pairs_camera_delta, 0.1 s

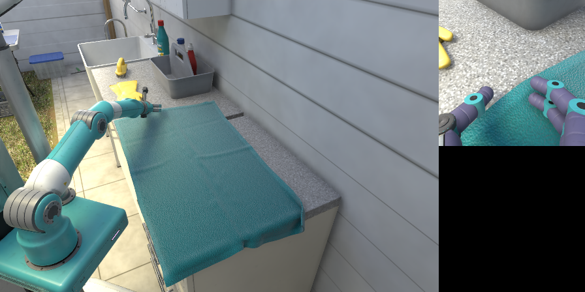R -310 -182 1407, 19 -14 97, 98 10 -18, 35, tips 0 -26 122, 10 25 123, -10 23 123. Camera 1578, 0 -81 -58

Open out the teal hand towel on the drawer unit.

position x=-34 y=-4 z=-42 rotation rx=-12.0 ry=-4.4 rz=-7.5 grip=+4 thumb thumb_x=+0 thumb_y=-2 thumb_z=+0 index index_x=+0 index_y=+2 index_z=+0 middle middle_x=+0 middle_y=+3 middle_z=+0
